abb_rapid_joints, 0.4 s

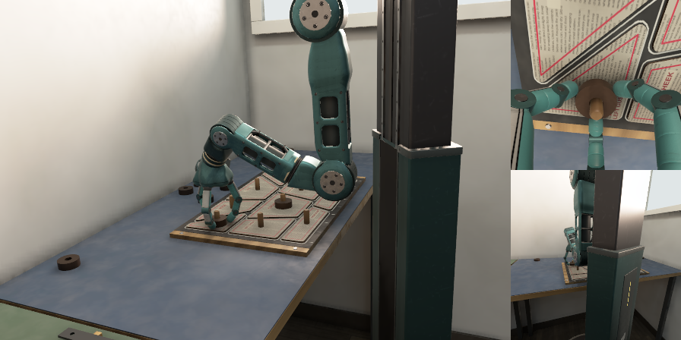R joints 21 -10 131 -20 -85 -154, 328 -134 853, 0 -1 -100, -62 79 0, 47, tips 0 -32 152, 28 16 153, -27 16 152. Torso joints 689. Base. Camera 287 990 1287, -6 -96 -27, -100 8 -6
MoveAbsJ [20.7,-10.0,130.6,-19.7,-85.0,-153.5], vmax, fine, tool0;
g_MoveTo 47.2;
Set_thumb [0.0,-32.3,152.0];
Set_index [27.6,15.9,152.7];
Set_middle [-27.4,15.8,152.2];
Set_torso [688.7];
Set_base [0.0,0.0,0.0];

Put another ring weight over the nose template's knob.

MoveAbsJ [18.2,-3.8,135.9,-21.3,-95.9,-155.5], vmax, fine, tool0;
g_MoveTo 62.6;
Set_thumb [0.0,-39.3,152.0];
Set_index [34.6,19.9,151.7];
Set_middle [-34.4,20.2,152.1];
